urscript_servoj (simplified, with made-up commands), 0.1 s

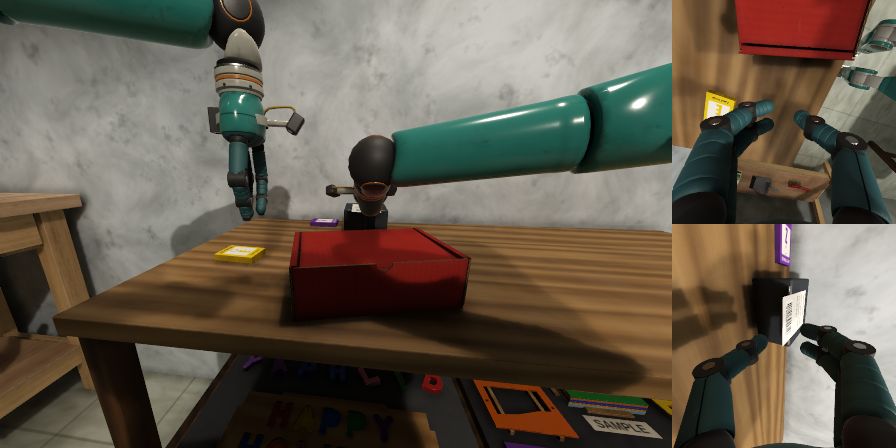R joints 95 34 -75 82 12 -70 86, 734 -39 98, 91 -5 -41, 42 4 91, 36, tips 0 -27 146, 12 26 147, -12 26 147. L joints 107 59 -72 95 -82 93 -109, 520 152 134, -3 0 -100, -98 -19 3, 22, tips 0 20 146, 12 -19 147, -12 -19 147. Torso joints 414. Base. Head 3 14. Camera 193 5 194, 97 6 -25, 6 -100 0
right: servoj([1.6538, 0.5989, -1.3165, 1.4365, 0.2033, -1.2198, 1.5010])
right: rq_move(182)
right: set_thumb([0.000, -0.027, 0.146])
right: set_index([0.012, 0.026, 0.147])
right: set_middle([-0.012, 0.026, 0.147])
left: servoj([1.8762, 1.0332, -1.2529, 1.6621, -1.4286, 1.6180, -1.9024])
left: rq_move(211)
left: set_thumb([0.000, 0.020, 0.146])
left: set_index([0.012, -0.019, 0.147])
left: set_middle([-0.012, -0.019, 0.147])
set_torso([0.414])
set_base([0.000, 0.000, 0.0000])
set_head([0.0584, 0.2529])

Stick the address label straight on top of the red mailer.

right: servoj([1.6209, 0.5823, -1.3074, 1.4043, 0.1187, -1.1886, 1.5803])
left: set_thumb([0.000, 0.019, 0.145])
set_base([0.000, 0.000, 0.0001])
